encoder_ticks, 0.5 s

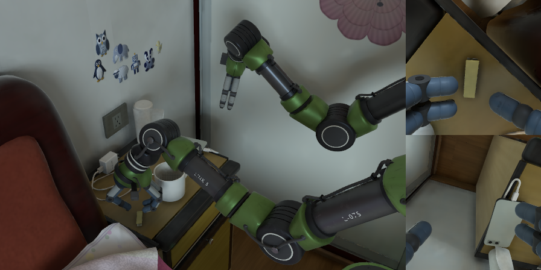R joints -10 39 95 -41 -107 -121, 680 -182 165, 18 3 -98, -39 92 -4, 82, tips 0 -50 145, 12 49 146, -12 49 147. L joints -2 32 84 -24 -83 -145, 697 248 38, 1 0 -100, 79 61 1, 27, tips 0 22 129, 12 -21 131, -12 -21 131. Torso joints 275. Camera 128 825 827, 44 -69 -58, -84 -54 -1
1931,2486,3128,1581,830,675,82,0,-50,145,12,49,146,-12,49,147,2029,2414,2998,1772,1106,401,27,0,22,129,12,-21,131,-12,-21,131,275

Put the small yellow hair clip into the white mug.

1930,2487,3127,1581,830,676,82,0,-51,145,12,49,146,-12,49,147,2034,2392,2977,1775,1142,414,28,0,23,130,12,-21,131,-12,-21,131,275
